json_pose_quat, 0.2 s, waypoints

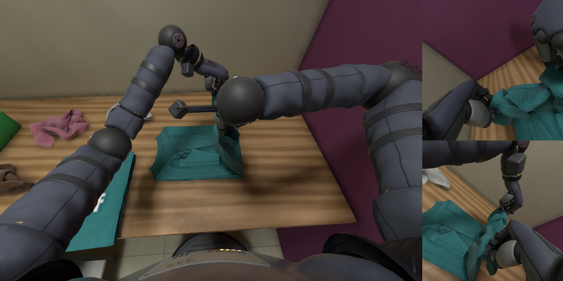R 419 -61 242, 0 -4 -100, 100 -3 0, 0, tips 16 39 124, 22 51 126, 3 46 124, -13 47 121, -28 49 109. L 588 -67 224, 0 -10 -100, -15 98 -10, 0, tips 18 -42 123, 19 -59 125, 3 -51 127, -13 -48 122, -28 -49 110. Base. Head -5 54. Camera 123 -6 609, 58 -5 -81, -8 -100 0
{"right": {"position": [0.419, -0.061, 0.242], "rotation": [0.014, 0.718, 0.696, -0.013], "gripper": 0.000, "thumb": [0.016, 0.039, 0.124], "index": [0.022, 0.051, 0.126], "middle": [0.003, 0.046, 0.124], "ring": [-0.013, 0.047, 0.121], "little": [-0.028, 0.049, 0.109]}, "left": {"position": [0.588, -0.067, 0.224], "rotation": [0.002, 0.074, -0.996, 0.048], "gripper": 0.000, "thumb": [0.018, -0.042, 0.123], "index": [0.019, -0.059, 0.125], "middle": [0.003, -0.051, 0.127], "ring": [-0.013, -0.048, 0.122], "little": [-0.028, -0.049, 0.110]}, "base": [0.000, 0.000, 0.000], "head": [-0.079, 0.951]}

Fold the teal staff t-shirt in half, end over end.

{"right": {"position": [0.418, -0.065, 0.242], "rotation": [0.014, 0.721, 0.693, -0.013], "thumb": [0.020, 0.077, 0.102], "index": [0.018, 0.026, 0.113], "middle": [0.005, 0.037, 0.119]}, "left": {"position": [0.587, -0.072, 0.225], "rotation": [0.002, 0.071, -0.996, 0.048], "thumb": [0.021, -0.075, 0.103], "index": [0.020, -0.038, 0.116], "middle": [0.005, -0.036, 0.118]}, "base": [0.000, 0.000, 0.005]}
